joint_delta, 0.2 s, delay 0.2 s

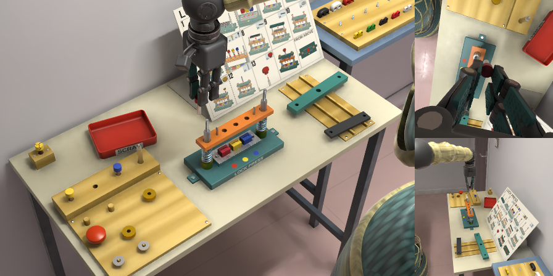R joints 124 35 60 106 114 75 -30, 712 -101 236, 0 0 -100, 100 1 0, 17. Torso joints 576. Base. Camera -97 509 1117, 56 -43 -71, -61 -79 0

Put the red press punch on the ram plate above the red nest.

R496559467546462484489492 B500500500
